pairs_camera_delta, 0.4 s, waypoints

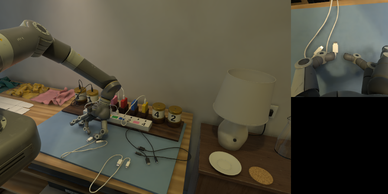R -282 199 931, -37 93 1, -83 -34 45, 23, tips 0 -24 158, 30 124 157, 0 22 160, -30 124 158. Base. Camera 627, 4 -89 -45

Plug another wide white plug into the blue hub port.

position x=+0 y=-2 z=+0 rotation rx=+0.1 ry=+0.0 rz=+0.2 grip=-1 thumb thumb_x=+0 thumb_y=+0 thumb_z=+0 index index_x=+0 index_y=+0 index_z=+0 middle middle_x=+0 middle_y=+0 middle_z=+0 ring ring_x=+0 ring_y=+2 ring_z=-2 | base forward=+0 left=+0 turn_left=+0.0
